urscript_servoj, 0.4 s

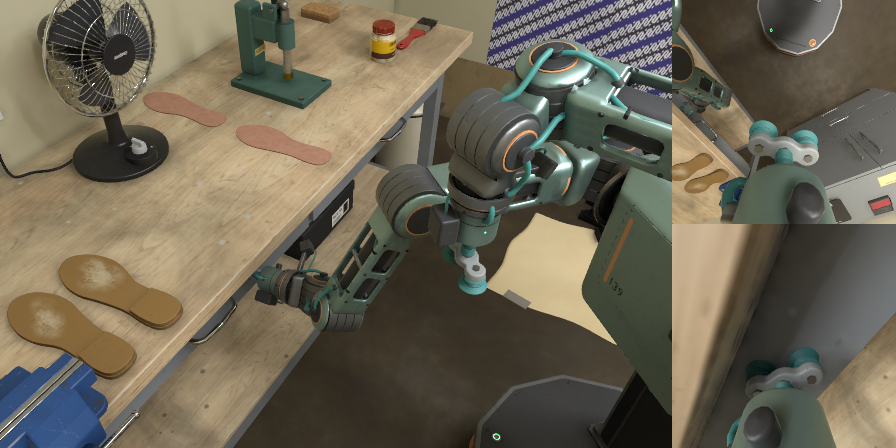R joints 97 -3 1 75 64 36 -76, 704 -419 706, 72 -69 -12, -53 -43 -74, 40. L joints 157 -5 54 78 71 -73 -18, 458 14 1086, 0 0 -100, 0 100 0, 40. Torso joints 477. Camera 724 447 1599, -18 -72 -67, -97 25 0
servoj([1.6871, -0.0524, 0.0095, 1.3063, 1.1087, 0.6291, -1.3191]) # right
rq_move(0) # right
servoj([2.7337, -0.0815, 0.9340, 1.3579, 1.2342, -1.2751, -0.3137]) # left
rq_move(0) # left
set_torso([0.477])

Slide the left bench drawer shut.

servoj([1.6925, -0.0531, 0.0114, 1.3149, 1.1124, 0.6287, -1.3134]) # right
servoj([2.7335, -0.0836, 0.9329, 1.3560, 1.2337, -1.2766, -0.3144]) # left
